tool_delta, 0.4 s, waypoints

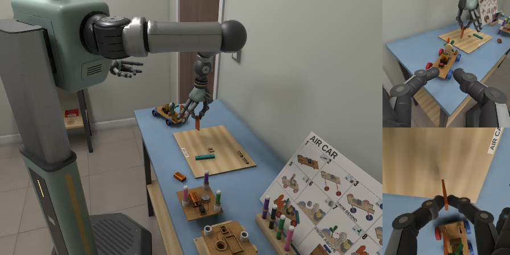R 45 627 1134, -5 100 -3, -84 -6 -54, 0, tips 0 -10 145, 23 91 138, 0 8 147, -23 91 139. L -308 543 1433, 86 26 -45, -46 0 -89, 19, tips 0 19 145, 23 -103 129, 0 -18 147, -23 -103 129. Base. Camera 743, 1 52 86, 100 -2 0

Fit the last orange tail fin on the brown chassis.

R394528497500501489499t500504498i500500500m500493497r500504496 L499500500t500499500i500500500m500501500r500500500 B500500500
